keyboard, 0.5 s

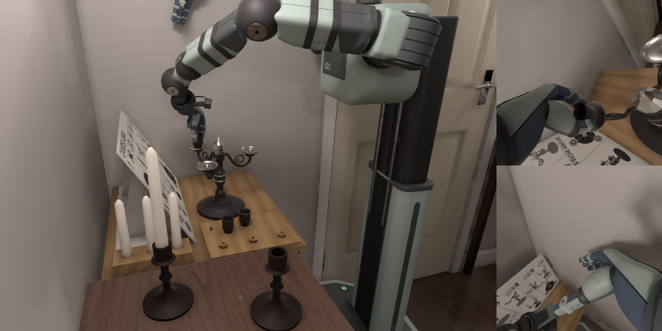R -196 -24 1071, -25 89 -39, -36 28 89, 81, tips 13 -10 103, 18 89 104, 3 90 105, -11 90 102. L -152 314 990, 0 100 0, -21 0 -98, 25, tips 13 -21 104, 20 -58 105, 5 -59 105, -8 -34 49. Base. Camera 515, 0 38 93, 100 1 0

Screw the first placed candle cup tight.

L> f1 q32 z4 thumb 1 13 1 index 1 -7 1 middle 0 -7 1 ring 0 0 1
